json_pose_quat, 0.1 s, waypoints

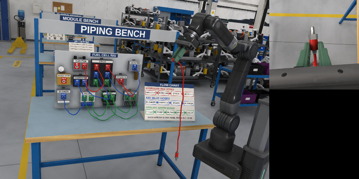R 182 431 580, 13 54 -83, 97 -24 0, 15. Base. Camera -529 1321 753, 70 -65 -30, -65 -75 11
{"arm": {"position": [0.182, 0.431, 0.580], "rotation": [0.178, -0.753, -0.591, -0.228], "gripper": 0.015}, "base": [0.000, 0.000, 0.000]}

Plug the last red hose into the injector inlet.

{"arm": {"position": [0.180, 0.426, 0.581], "rotation": [0.177, -0.753, -0.591, -0.228], "gripper": 0.000}, "base": [0.011, 0.027, -0.023]}
